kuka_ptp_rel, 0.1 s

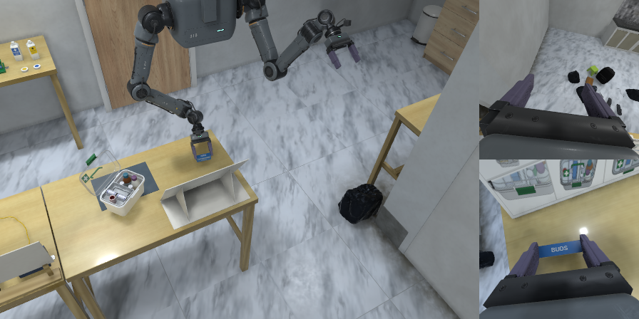R joints 9 26 -95 80 51 -47 -121, 286 -119 865, 63 -5 -77, -9 -100 -1, 78. L joints 39 3 22 120 33 -102 130, 573 443 1502, 86 8 -50, 9 -100 0, 94. Torso joints 712. Base. Camera 1688 -587 2465, -60 30 -74, 41 91 3

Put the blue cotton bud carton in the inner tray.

R: PTP_REL {A1 0.51, A2 4.08, A3 0.60, A4 4.29, A5 -0.78, A6 -0.19, A7 -0.13}
R: GRIP(74.7)
